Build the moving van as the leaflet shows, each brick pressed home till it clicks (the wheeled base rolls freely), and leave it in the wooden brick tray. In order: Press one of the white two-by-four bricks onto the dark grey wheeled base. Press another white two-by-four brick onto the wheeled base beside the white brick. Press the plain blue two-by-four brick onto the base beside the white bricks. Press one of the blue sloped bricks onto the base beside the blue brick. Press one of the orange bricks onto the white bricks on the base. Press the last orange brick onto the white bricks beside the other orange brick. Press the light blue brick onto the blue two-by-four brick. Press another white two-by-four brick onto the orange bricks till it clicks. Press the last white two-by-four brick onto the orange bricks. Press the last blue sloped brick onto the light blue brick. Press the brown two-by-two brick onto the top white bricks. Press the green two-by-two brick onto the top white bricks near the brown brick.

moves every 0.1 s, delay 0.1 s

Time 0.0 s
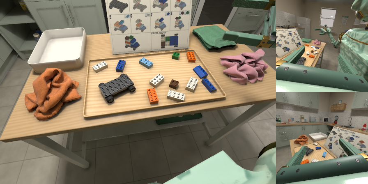C552 R558539339411507544541471587110e612589267 L445536273592506539538509408110e385588205 E476553

hold
B499502494
B498507480
R500499499 L500500499 B496514462
B494520447
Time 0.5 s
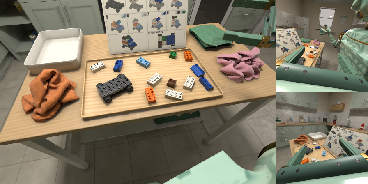C552 R558539339411507544541471587110e612589267 L444536272592507539538509408110e385588205 E476553

B493523440
L500499499 B494522441
B495518451
B496512468
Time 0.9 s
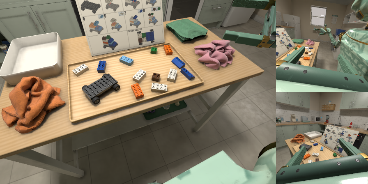C552 R558539339411507544541471587110e612589267 L445536273592506539538509408110e385588206 E476553

hold
hold
hold
hold
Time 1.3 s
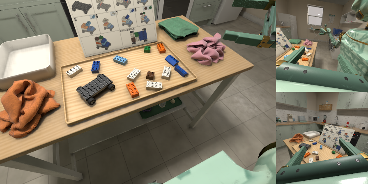C552 R558539339411507544541471587110e612589267 L445536273592507539538509408110e385588205 E476553

hold
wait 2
R500501500 L500501500
R500507500e503503497 L500507500e494501495
R499516501e505509496 L500516501e489505492
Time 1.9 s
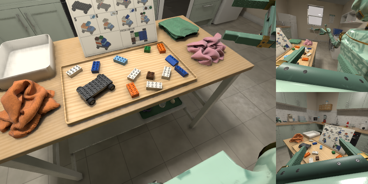C552 R558539339411507544541471587110e612590266 L445536273592506539538509408110e384588204 E476553

R499524502499500500500e504516496 L499523502499500499500e488511491
R499527501e501520495 L499527501e491516491
R500526499e500522496 L500526499e493517493
R501523499e499522497 L501524498e493517496
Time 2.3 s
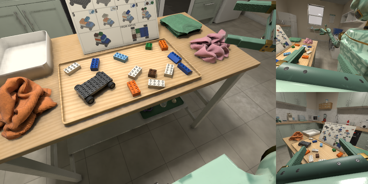C552 R559541335411507544541472587110e615589260 L446538269592506539539507408110e382585196 E476553

R501519499e500520500 L501519498e492516499
R500510498501500500500e501515502 L501511498e491510502
R500502497 L501502498501501501500e493503501
L501498498
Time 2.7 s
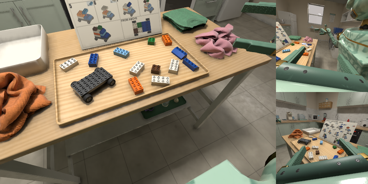C552 R561538330411507545541471586110e618586256 L448535264592506539539508408110e381580192 E476553

hold
hold
hold
E502495
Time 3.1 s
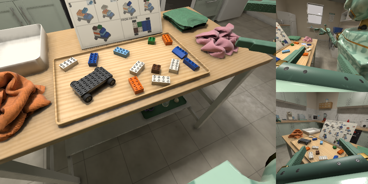C552 R561538330411507545541471586110e617586256 L448535264592507538538509408110e381580192 E476553

E507482
E512469
E512468
hold
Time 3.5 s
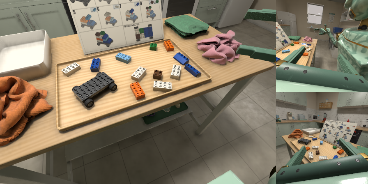C548 R564540328412507547543471585110e618588251 L449537264593507536535509407110e380582194 E478548

hold
hold
hold
hold
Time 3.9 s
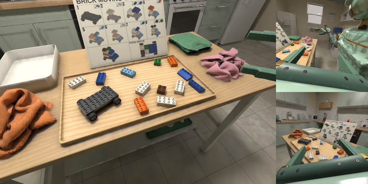C545 R566541326413507549545471584110e618589248 L450538265594507534533509406110e379583196 E479545

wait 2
L502493507499497501460
L504484515499495502460
L507476525498493504461
L510472532497493506500e484463545
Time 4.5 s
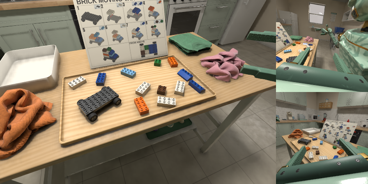C545 R566541326413507549545471584110e618589248 L451534269592509538537508408057e375576203 E479545

L516473540496494508500e492463562
L524476545495496509500e502463572
L533487547494500510500
L540500546494504511500
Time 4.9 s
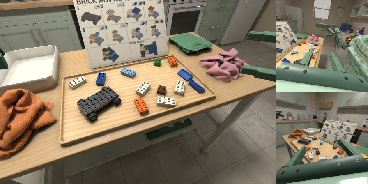C545 R566541326413507549545471584110e618589248 L459524286588523542542507409054e375561231 E479545

L544514542494509511500
L546523537495512511500
L547531531496515511500
L547536528496516511500
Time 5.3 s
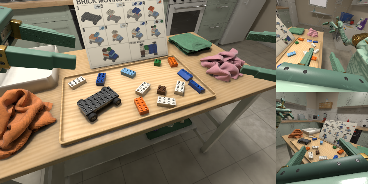C545 R566541326413507549545471584110e618589248 L478531303588540527527505404054e388554254 E479545

L546539525497517510500
L545541524498518510500
L544543522499516511500
L544544521499513511500
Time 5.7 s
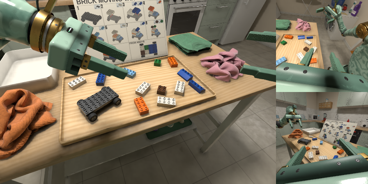C545 R566541326413507549545471584110e618589248 L496547314584553503502502400054e405551269 E479545

L544545521500510511500
L544544522500508511500
L540540521501506511500
L535535520501505510500
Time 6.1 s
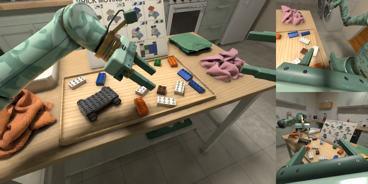C545 R566541326413507549545471584110e618589248 L514565323575566491488500401054e427547277 E479545

L526527516501503508500
L519518512501501506500
L511509507501500504500
hold
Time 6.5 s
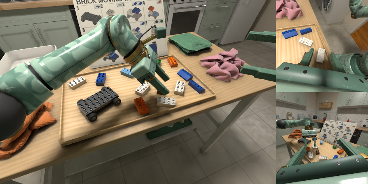C545 R566541326413507549545471584110e618589248 L523575329567574489484500401054e441545280 E479545

hold
L500500499
hold
hold
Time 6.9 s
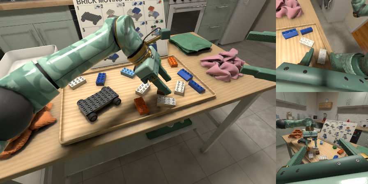C545 R566541326413507549545471584110e618589248 L524575329566574489484500401054e442545280 E479545

hold
L501507497500500500486
L502515495
L503523493
L503527493
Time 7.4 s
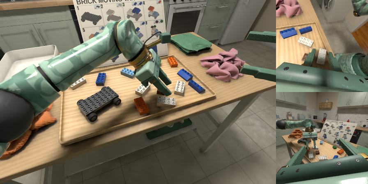C545 R566541326413507549545471584110e618589248 L525580328566574489484500401040e441548279 E479545

L502525495
L501520497
L500514499
L500509499
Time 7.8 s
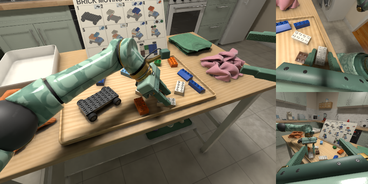C545 R566541326413507549545471584110e618589248 L525590326566574489484500401040e440554278 E479545

L500504500
hold
hold
L500499499500500500476
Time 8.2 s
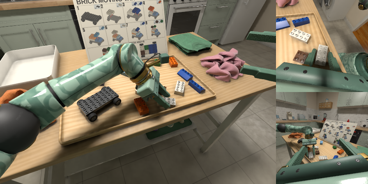C545 R566541326413507549545471584110e618589248 L525591326566574489484500401040e440554278 E479545

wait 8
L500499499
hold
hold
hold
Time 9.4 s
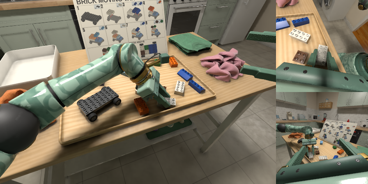C545 R566541326413507549545471584110e618589248 L525591326566574489484500401030e440554278 E479545

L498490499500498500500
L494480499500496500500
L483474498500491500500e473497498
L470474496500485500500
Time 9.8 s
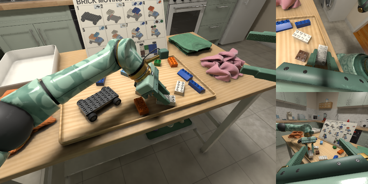C545 R566541326413507549545471584110e618589248 L522585326566575494490500400031e435553278 E479545

L455476494500479499500
L446480492500477499500
R500499499 L441486491499475500500
L440491492499475500500
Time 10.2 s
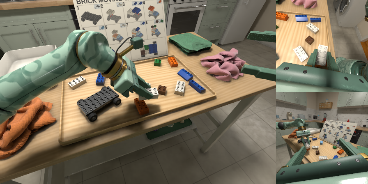C545 R566541326413507549545471584110e619589248 L502576323565574516523501403030e410553271 E479545

L439494493499475500500
L439498493499475500500
L444500493499477500500
L451502494499479500500
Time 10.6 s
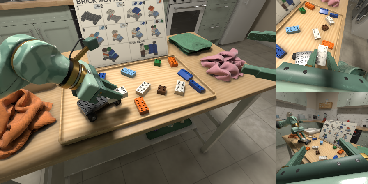C545 R566541326413507549545471584110e619589248 L477575321556574538555500417030e391553257 E479545

L463503496499484501500
L474503497500489501500
L486502498500494500500
hold
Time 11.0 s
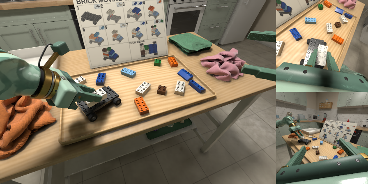C545 R566541326413507549545471584110e619589248 L465576319549574547569500428030e384554249 E479545

hold
hold
hold
hold
L505502505
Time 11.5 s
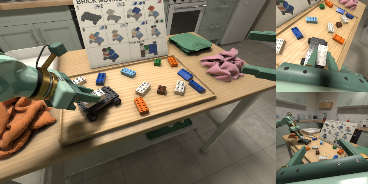C545 R566541326413507549545471584110e619589248 L465576319549574547569500428030e384554249 E479545

L510505511
L514508517500500501500
L516509520
L515508518
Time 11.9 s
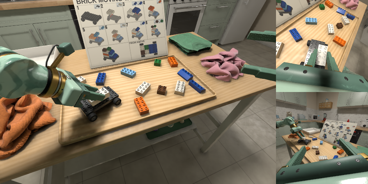C545 R566541326413507549545471584110e619589248 L469578324548575546569500428030e389555255 E479545

L512507514
L506505508
hold
L500501499
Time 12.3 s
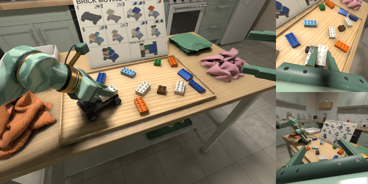C545 R566541326413507549545471584110e619589248 L473581330548575546569500428030e393556258 E479545

L500500499
hold
hold
hold
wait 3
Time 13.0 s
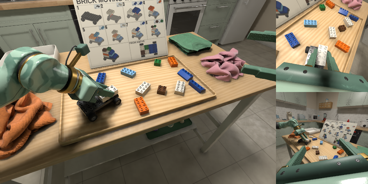C545 R566541326413507549545471584110e619589248 L473581330548574547569500428030e393556258 E479545

L500500499
L500501498
L500502498
L500502499
L499501500
L499501500
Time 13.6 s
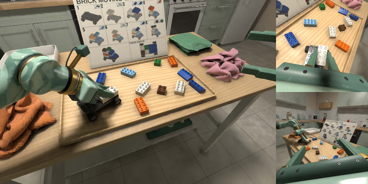C545 R566541326413507549545471584110e619589248 L473582329548574547569500428030e392556258 E479545

L500501500
L501502499499500500500
L501505498
L501509498498500501500
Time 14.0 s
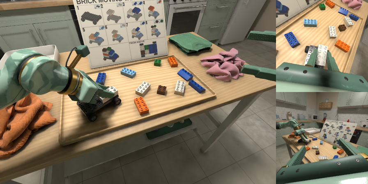C545 R566541326413507549545471584110e619589248 L473582329548574546569500428030e392557257 E479545

L501513498
L502516499497500501500
L502516499
L501513498
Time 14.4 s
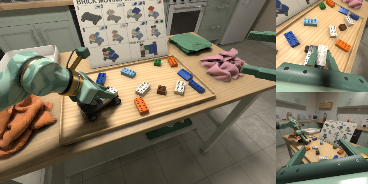C545 R566541326413507549545471584110e618589249 L473583330548574547569501428030e392557258 E479545

L500508499498500501500
L500503499499500500500
L501501500
hold
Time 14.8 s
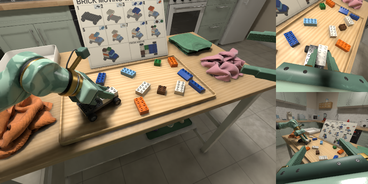C545 R566541326413507549545471584110e619589248 L473583329548574547569501428030e392557257 E479545

hold
hold
R497507507500504501476 L500501499499500500510
R494517516499509501500 L500500499499500500507
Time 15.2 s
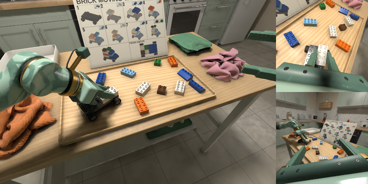C545 R566541326413507549545471584110e618589248 L473583329548574547569501428030e392557257 E479545

R490527525499515501500 L500491499
R487533531498519501500 L498480499500501500500
R482540537498522502500e483517493 L490471496500503500500
R476544539497523502500e477522500 L478466493499506501500
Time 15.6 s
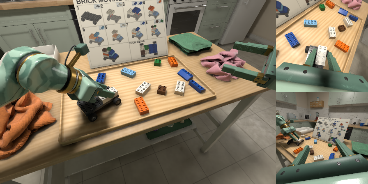C545 R561553337426507567563474573086e613595245 L473578329548574546569500427037e391553257 E479545

R468542536497521503500e467528509 L465467488499508502500
R460537530497516504500e456533515 L455470484499509502500
R448528518496506505500 L448476481499510501500
R440518506494497505500 L444481480499510501500
